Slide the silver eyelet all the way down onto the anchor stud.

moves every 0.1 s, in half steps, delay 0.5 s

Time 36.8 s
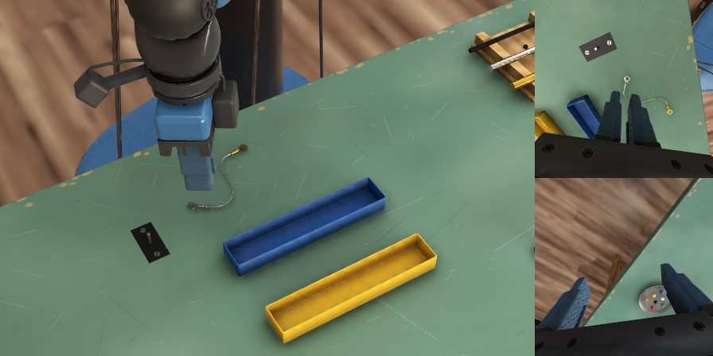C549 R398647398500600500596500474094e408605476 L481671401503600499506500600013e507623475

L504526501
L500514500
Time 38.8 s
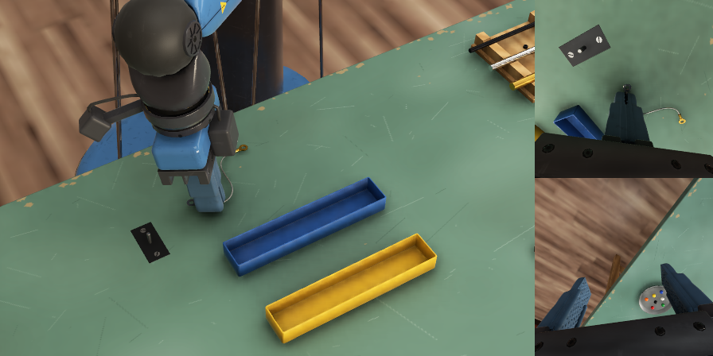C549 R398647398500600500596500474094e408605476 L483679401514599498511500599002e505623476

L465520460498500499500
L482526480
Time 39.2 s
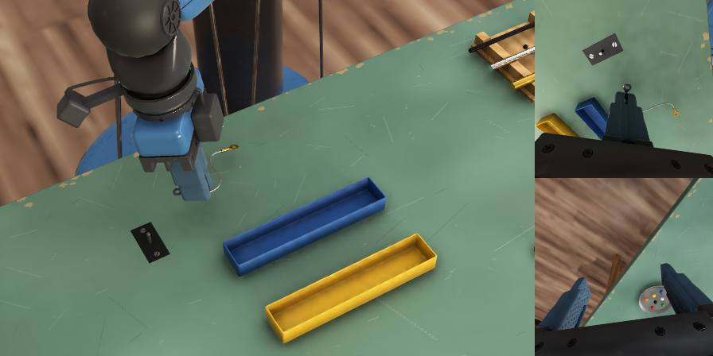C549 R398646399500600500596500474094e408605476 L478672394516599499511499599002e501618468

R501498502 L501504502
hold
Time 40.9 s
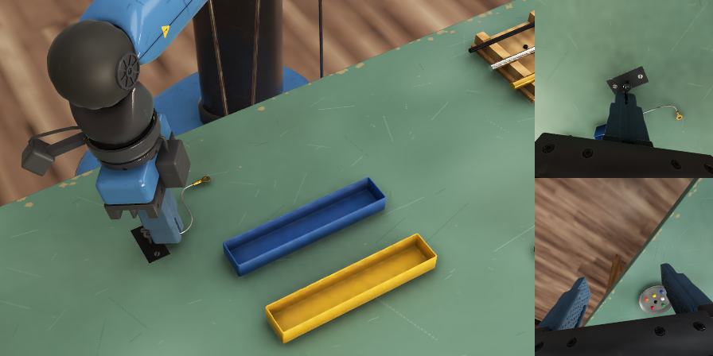C549 R398647398500600500596500474094e408605476 L473679389517599498511500599002e497613462

L500512500
L500510500
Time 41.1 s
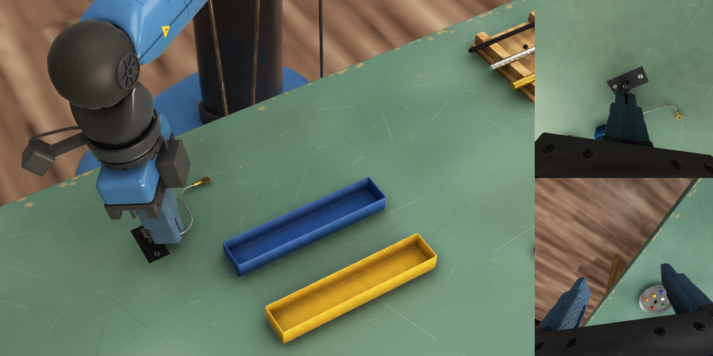C549 R398647398500600500596500474094e408605476 L473679389517599498511500599002e497613461

L500508500
hold
L500502500
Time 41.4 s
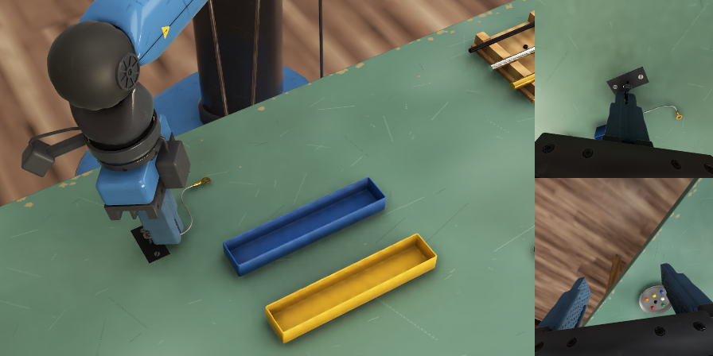C549 R398647398500600500596500474094e408605476 L473681389517599499511500599002e497613461

hold
hold
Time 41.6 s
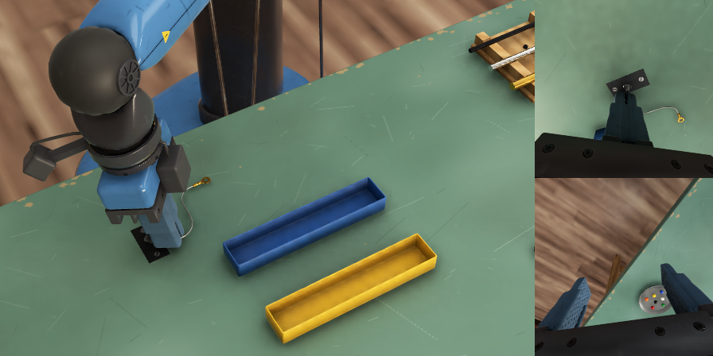C549 R398647398500600500596500474094e408605476 L473682388517599499511500599002e496613461

L500500500500500500515
L500500500500500500510
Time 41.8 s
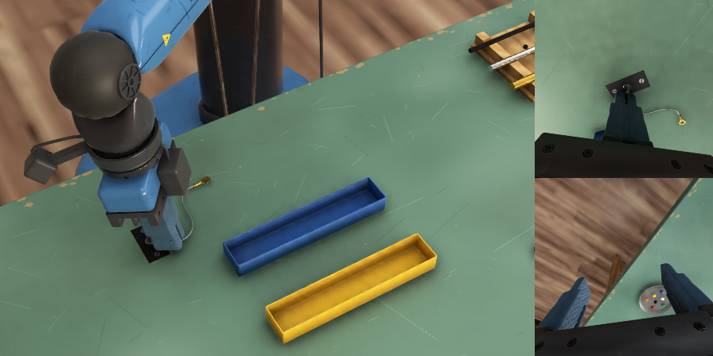C549 R398647398500600500596500474094e408605476 L473682388517599499511499599002e496613461

hold
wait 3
L500496500
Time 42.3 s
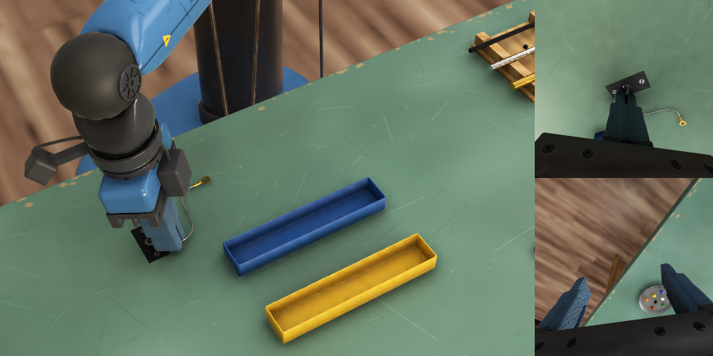C549 R398647398500600500596500474094e408605476 L473682388517599499511500599002e496613461

L500488500
L501474502
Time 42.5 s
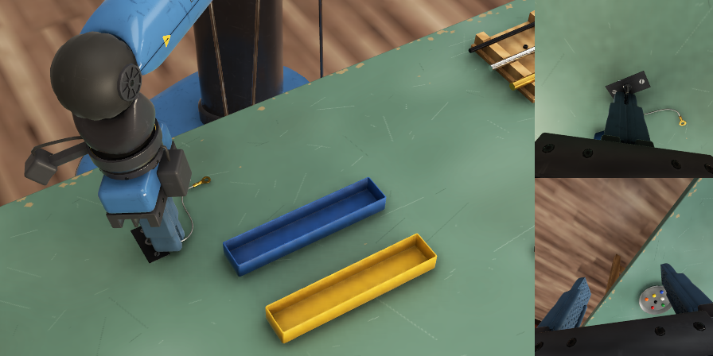C549 R398647398500600500596500474094e408605476 L473682389517599499511500599012e496613461

L501462502
L500466500
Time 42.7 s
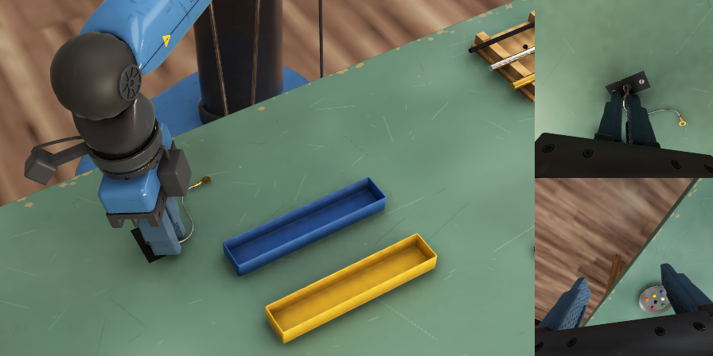C549 R398647398500600500596500474094e408605476 L473682388517599499511500599012e496613461

L500482500
hold
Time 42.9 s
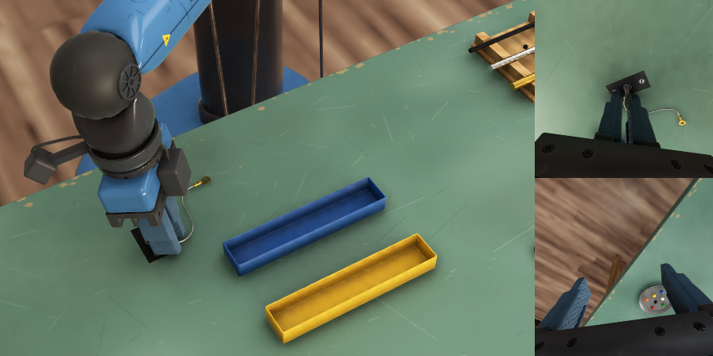C549 R398647398500600500596500474094e408605476 L473681388517599498511500599012e497613461

hold
L500474500500500500540
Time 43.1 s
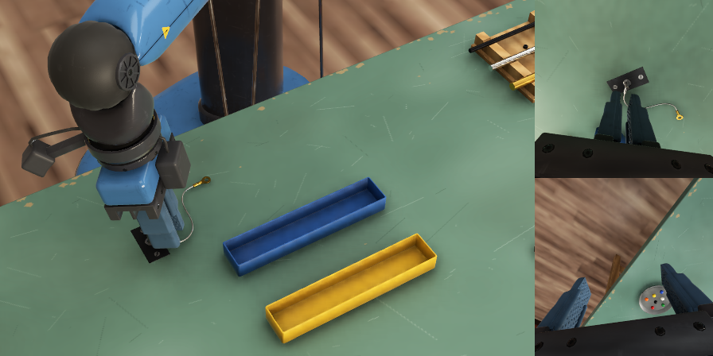C549 R398647398500600500596500474094e408605476 L473677388517599498511500599012e497614462

L500444500500500500540
L501426502500500500540
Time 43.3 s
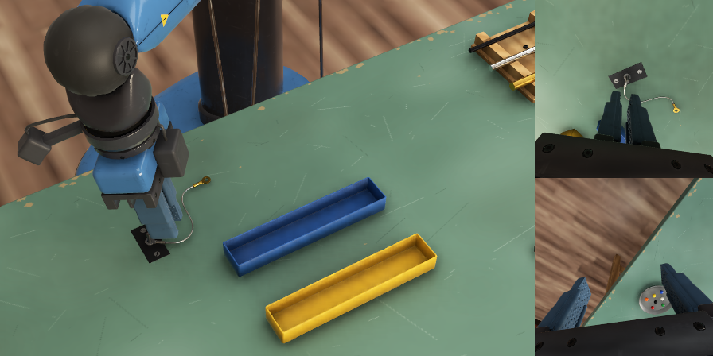C549 R398647398500600500596500474094e408605476 L473675389517599498511500599012e497614462

L501420502500500500540
L500428500500500500540
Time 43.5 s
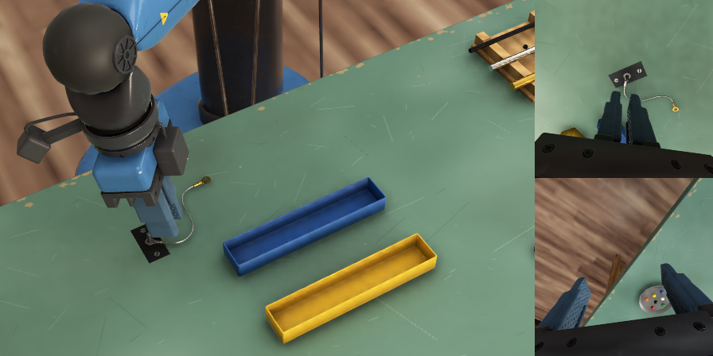C549 R398647398500600500596500474094e408605476 L473675389517599499511500599012e497614462

L500444500499500498540
L500470500501500498540
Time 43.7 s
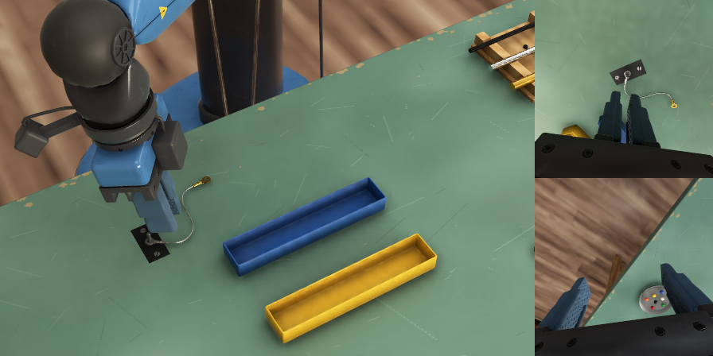C549 R398647398500600500596500474094e408605476 L473669388517599498511500599012e497614462

L500490500502500499540
L501500502500500500529
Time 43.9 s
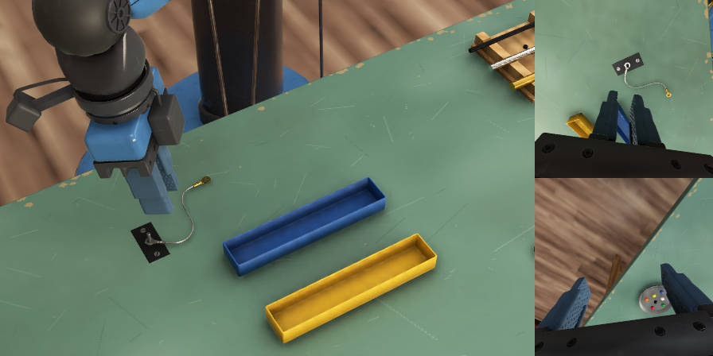C549 R398647398500600500596500474094e408605476 L473660389517599498511500599034e497613461

hold
hold
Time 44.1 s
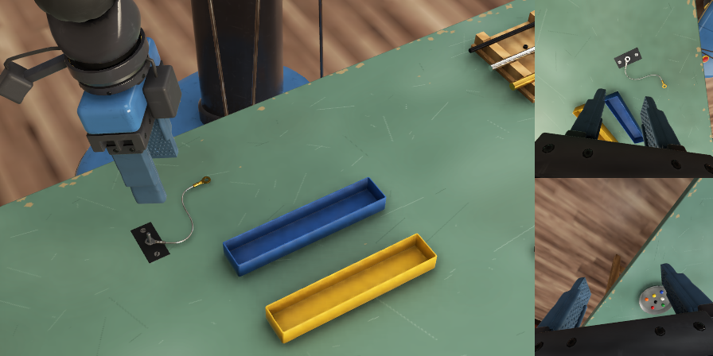C549 R398647398500600500596500474094e408605476 L473654389517599498511501599052e496613461

L500500500
hold
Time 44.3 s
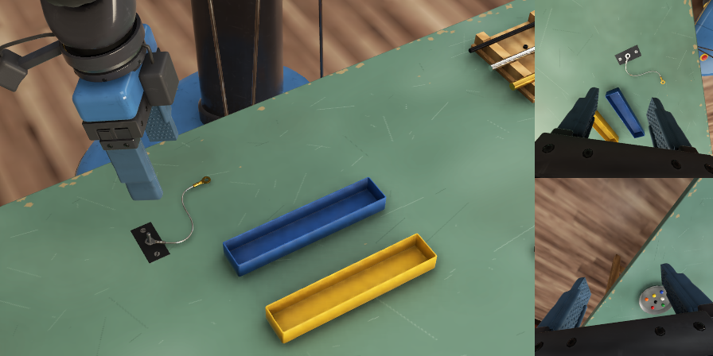C549 R398647398500600500596500474094e408605476 L473652388517599498511500599086e496612460

hold
hold
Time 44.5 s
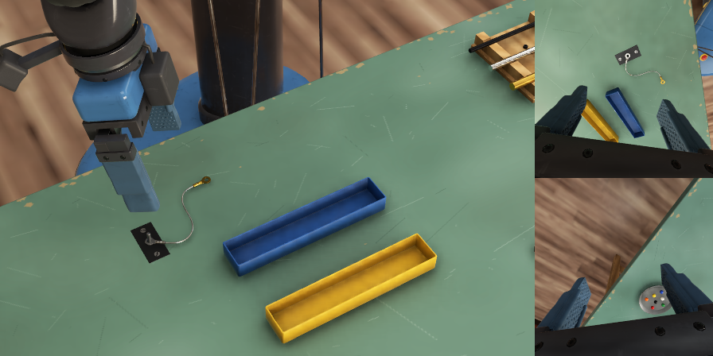C549 R398647398500600500596500474094e408605476 L473653389517598498511500599094e496612460

hold
hold
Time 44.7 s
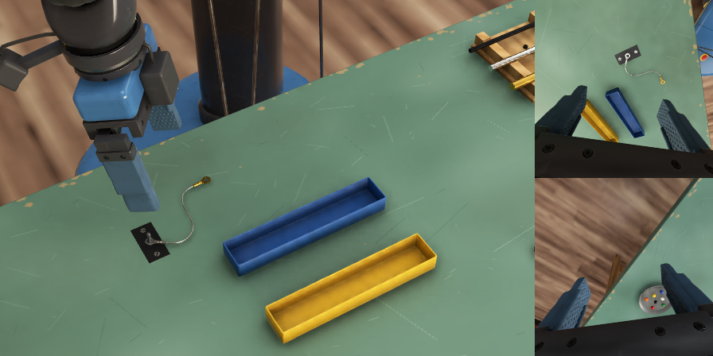C549 R398647398500600500596500474094e408605476 L473653389517598498511500599094e496612460

hold
hold
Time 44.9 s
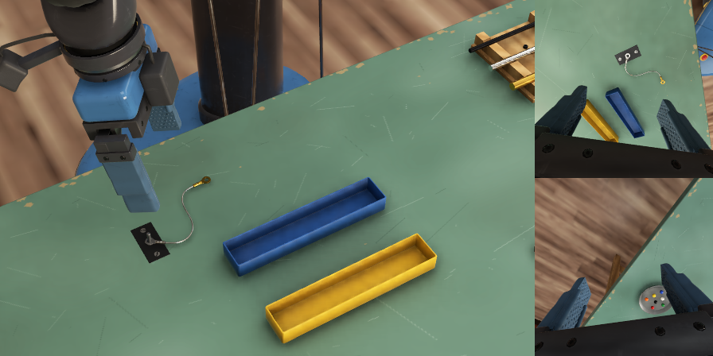C549 R398647398500600500596500474094e408605476 L473653389517598498511500599094e496612460

hold
hold
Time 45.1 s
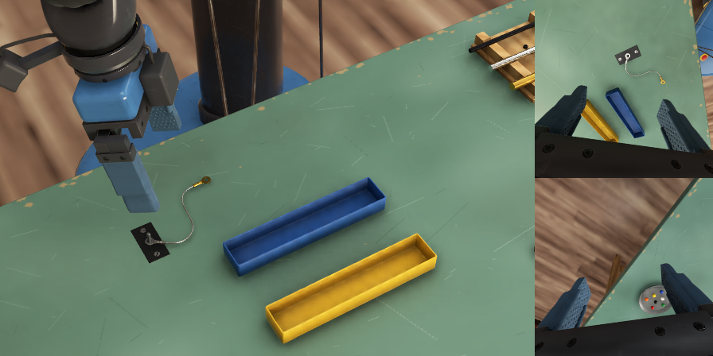C549 R398647398500600500596500474094e408605476 L473653389517598498511500599094e496612460

hold
hold
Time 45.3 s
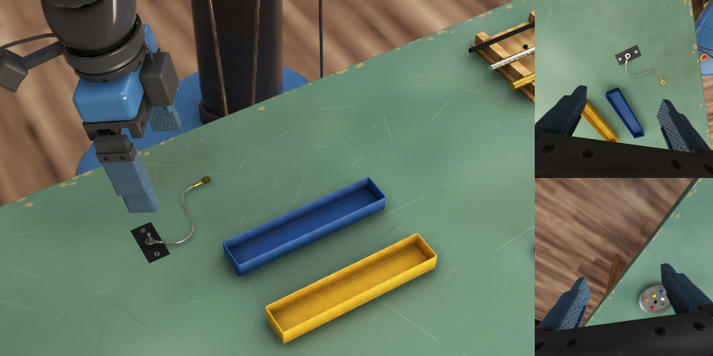C549 R398647398500600500596500474094e408605476 L473653389517598498511500599094e496612460

done
